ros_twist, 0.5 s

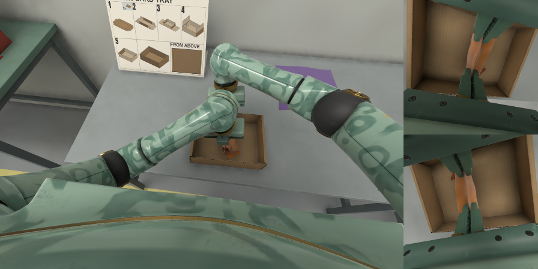R 446 -44 879, -27 -18 -95, -2 98 -18, 3. L 372 -41 880, 17 -18 -97, 1 -98 18, 3. Base. Head 7 63. Camera 113 8 1400, 45 5 -89, 12 -99 0

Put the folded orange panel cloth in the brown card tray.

right_twist: {linear: {x: -0.001, y: 0.040, z: -0.032}, angular: {x: -0.04, y: -0.01, z: 0.00}}
right_gripper: {position: 0.001}
left_twist: {linear: {x: -0.001, y: 0.040, z: -0.030}, angular: {x: -0.05, y: 0.01, z: 0.00}}
left_gripper: {position: 0.002}
cmd_vel: {linear: {x: 0.000, y: 0.000}, angular: {z: 0.000}}
head: {pan: 0.00, tilt: 0.00}
